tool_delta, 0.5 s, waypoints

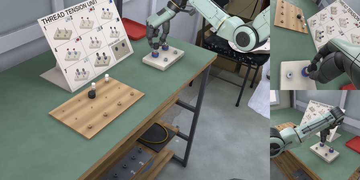R 131 628 1218, 0 100 0, -96 0 -28, 10, tips 15 36 149, 24 77 150, 8 54 84, -13 51 75. Camera 721, 3 59 81, 100 -6 0

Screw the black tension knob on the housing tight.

R501500499500500500508t501495500i500505500m500500500r500500500
